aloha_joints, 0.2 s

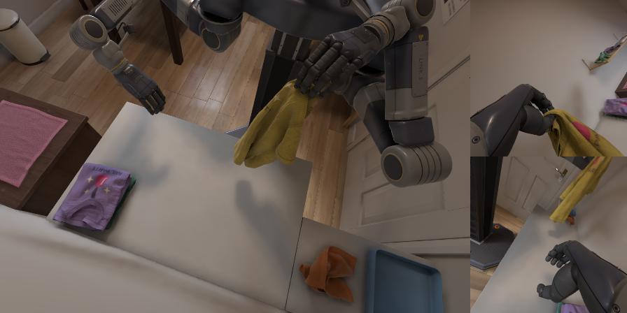R joints 98 100 -87 100 137 -85 -83, 315 -353 1013, 0 0 -100, 11 99 0, 50, tips 15 14 124, 21 79 125, 4 79 125, -13 80 122, -28 81 109. L joints 28 103 -10 131 74 -114 56, 319 72 1296, 58 -35 -74, -63 38 -67, 1, tips 14 -42 122, 21 -58 125, 4 -58 124, -13 -54 122, -28 -56 109. Torso joints 548. Base. Camera 658 38 1615, -41 -9 -91, -37 92 7
[0.489, 1.797, -0.178, 2.286, 1.298, -1.984, 0.977, 0.01, 0.014, -0.042, 0.122, 0.021, -0.058, 0.125, 0.004, -0.058, 0.124, -0.013, -0.054, 0.122, -0.028, -0.056, 0.109, 1.715, 1.751, -1.526, 1.753, 2.393, -1.490, -1.446, 0.52, 0.015, 0.014, 0.124, 0.021, 0.079, 0.125, 0.004, 0.079, 0.125, -0.013, 0.080, 0.122, -0.028, 0.081, 0.109, 0.548, 0.000, 0.000, 0.000]

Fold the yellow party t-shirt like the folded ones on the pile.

[0.489, 1.795, -0.180, 2.285, 1.295, -1.982, 0.975, 0.00, 0.017, -0.049, 0.120, 0.021, -0.052, 0.123, 0.004, -0.056, 0.123, -0.013, -0.054, 0.122, -0.028, -0.056, 0.109, 1.713, 1.751, -1.528, 1.751, 2.393, -1.489, -1.446, 0.52, 0.015, 0.015, 0.124, 0.021, 0.079, 0.125, 0.004, 0.078, 0.125, -0.013, 0.080, 0.122, -0.028, 0.081, 0.109, 0.548, 0.000, 0.000, 0.000]
